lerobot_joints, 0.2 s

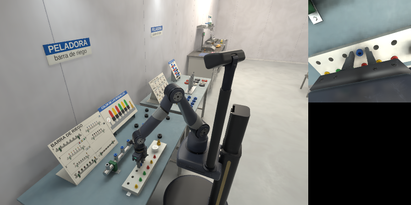R joints -46 40 94 0 46 46, 359 314 43, 0 1 -100, 0 -100 -1, 35. Torso joints 505. Base. Camera -69 985 925, 38 -80 -47, -90 -43 -1
{"j1.pos": -46.2, "j2.pos": 39.6, "j3.pos": 94.0, "j4.pos": 0.4, "j5.pos": 46.2, "j6.pos": 46.0, "grip.pos": 32, "t1.pos": 505.5, "forward.pos": 0.0, "left.pos": 0.0, "turn_left.pos": 0.0}

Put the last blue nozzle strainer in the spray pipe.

{"j1.pos": -46.3, "j2.pos": 39.3, "j3.pos": 94.4, "j4.pos": 0.3, "j5.pos": 45.6, "j6.pos": 46.2, "grip.pos": 14, "t1.pos": 505.5, "forward.pos": 0.0, "left.pos": 0.0, "turn_left.pos": 0.0}
